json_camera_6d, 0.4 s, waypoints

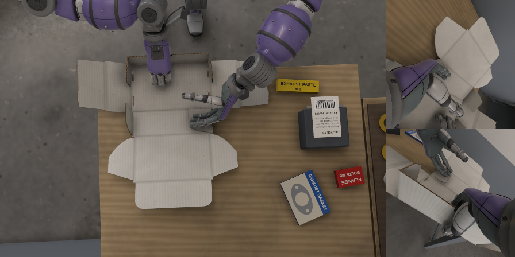R -82 -176 1266, 0 14 99, 5 99 -14, 47, tips 15 17 124, 21 80 125, 4 78 125, -12 78 122. L -6 -51 1181, -97 7 22, -21 -67 -71, 90, tips 15 6 125, 21 -99 126, 4 -99 125, -12 -100 122. Base. Camera 2057, -1 -10 -99
{"right": {"position": [-0.082, -0.176, 1.266], "rotation": [0.999, -0.048, 0.002, 0.048, 0.989, -0.138], "gripper": 0.047, "thumb": [0.015, 0.017, 0.124], "index": [0.021, 0.080, 0.125], "middle": [0.004, 0.078, 0.125], "ring": [-0.012, 0.078, 0.122]}, "left": {"position": [-0.006, -0.051, 1.181], "rotation": [-0.099, 0.740, -0.666, -0.206, -0.670, -0.714], "gripper": 0.090, "thumb": [0.015, 0.006, 0.125], "index": [0.021, -0.099, 0.126], "middle": [0.004, -0.099, 0.125], "ring": [-0.012, -0.100, 0.122]}, "base": [0.000, 0.000, 0.000]}

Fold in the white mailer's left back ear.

{"right": {"position": [-0.083, -0.178, 1.276], "rotation": [0.999, -0.047, 0.001, 0.047, 0.994, -0.100], "gripper": 0.046, "thumb": [0.015, 0.018, 0.124], "index": [0.021, 0.077, 0.125], "middle": [0.004, 0.079, 0.126], "ring": [-0.012, 0.074, 0.122]}, "left": {"position": [0.037, -0.086, 1.149], "rotation": [-0.099, 0.732, -0.674, -0.090, -0.681, -0.727], "gripper": 0.096, "thumb": [0.015, 0.021, 0.118], "index": [0.021, -0.117, 0.118], "middle": [0.004, -0.116, 0.120], "ring": [-0.012, -0.121, 0.114]}, "base": [0.000, 0.000, 0.000]}
